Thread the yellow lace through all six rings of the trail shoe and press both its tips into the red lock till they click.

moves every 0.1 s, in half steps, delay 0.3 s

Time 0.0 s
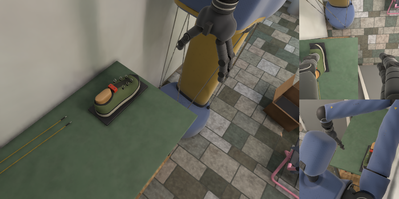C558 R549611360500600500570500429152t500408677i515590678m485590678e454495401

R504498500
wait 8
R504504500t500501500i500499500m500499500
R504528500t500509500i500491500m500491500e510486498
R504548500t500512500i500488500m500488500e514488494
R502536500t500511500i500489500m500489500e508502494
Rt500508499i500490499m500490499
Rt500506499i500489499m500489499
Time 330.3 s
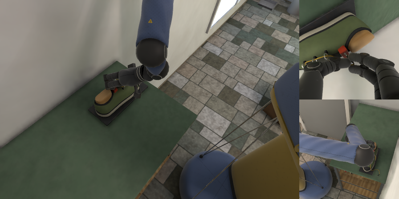C558 R469664372432569524429445456000t500493659i515507661m485510659e519539439

hold
hold
R502498496
hold
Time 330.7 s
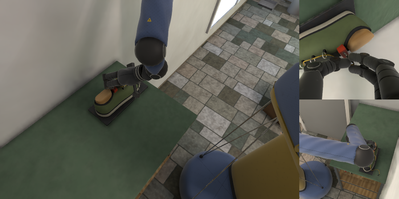C558 R468664373432569525429445456000t500493659i515507661m485510659e520539440

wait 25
R504496496
R506498496
R506500496
R506500496
hold
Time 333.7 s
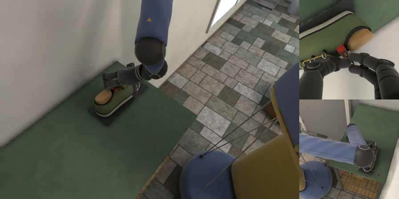C558 R468664373432569525429445456000t500493659i515507661m485510659e520539440

R506498496
R506498494
R506496494
hold
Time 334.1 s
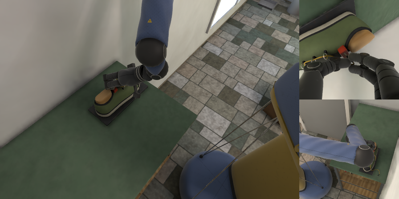C558 R468664373432569524429445456000t500493659i515507661m485509659e519540440

R506498496
hold
hold
hold
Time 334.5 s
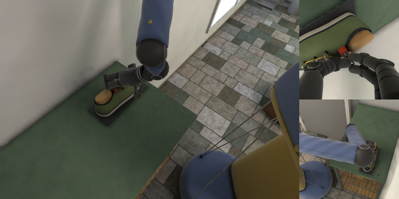C558 R469664372432569524429445456000t500493659i515507661m485510659e519540439

hold
hold
hold
hold
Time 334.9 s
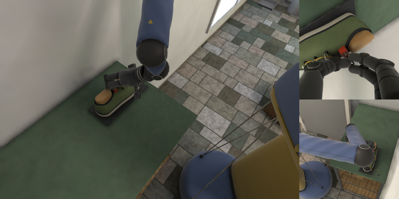C558 R469664372432569524429445456000t500493659i515507661m485510659e519540439

R502492498
R502488498
R498488500500504496500e504490504
R492492504500506492500e502486502
R488494506500506492500
R488496508498506494500
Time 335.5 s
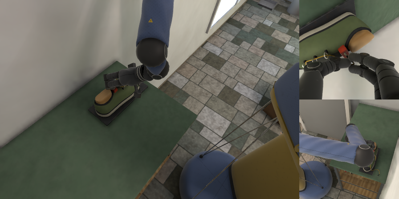C558 R469663372432569524429445456000t500493659i515507661m485509659e519539440

R486496510498506494500
R484496511500506494500
R484496511500506492500
R484498511500508492500
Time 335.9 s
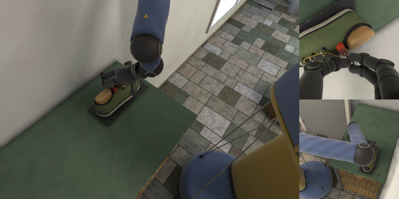C558 R466663374437573527424449460000t500493659i515507661m485509659e520536440

R484502511498512492500
R486506510496518490500
R494510504496516492500
R500510500498510496500
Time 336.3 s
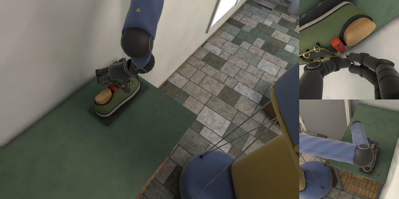C558 R462663378442576530419453464000t500493659i515507661m485509659e520535441

R506506496498504496500e502500502
R508498492494500492500
R508494492490500486500
R508492494487500480500
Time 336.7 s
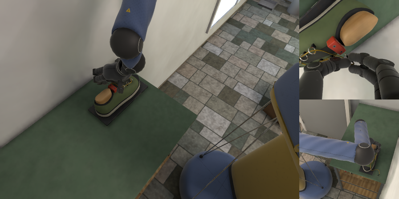C558 R460666379450580534414457474000t500493659i515507661m485509659e519537439

R510492492485498478500
R512494488485498480500i500494497
R510494488487500482500t500503497
R508494492491500484500m500499500
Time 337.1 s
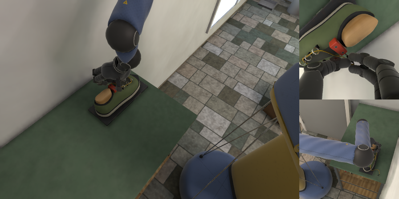C558 R462666379459586529409464477000t500493659i515507661m485509659e522535443

R506490492494498492500t500504496i500493496
R504486492500496502500t500505496i500492496m500498499
R504482492504492508500
R508482492508490512500t500506496i500491496m500498499
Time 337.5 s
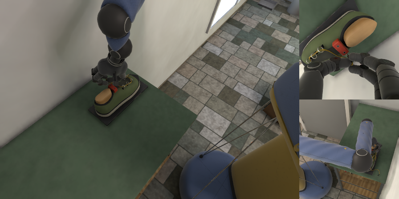C558 R463666378471593521405475480000t500493659i515508662m485509659e525535447

R510488494509488518500t500506496i500492496m500498499e502496502
R510496490511484522500
R514498488511486518500
R520500487508490514500t500507495m500498499
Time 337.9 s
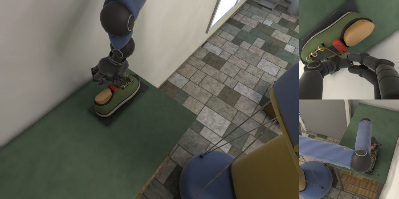C558 R463663377465591521408471474000t500493659i515507661m485508658e526534448

R520498485506492512500i500492495
R520498485506492512500i500491495
R520500485506492510500
R520500485504494508500
